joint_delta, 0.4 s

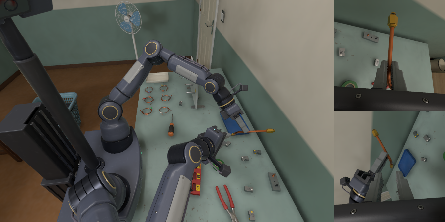R joints 56 52 98 121 76 -43 137, 514 -92 339, 74 50 -45, -37 -25 -89, 24. L joints 11 47 46 82 -44 33 -141, 630 -18 287, 48 -56 -68, -18 -82 54, 7. Torso joints 545. Base. Camera 301 -457 835, 4 74 -67, 99 -10 -6

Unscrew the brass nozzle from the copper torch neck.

L474475509524505496527493
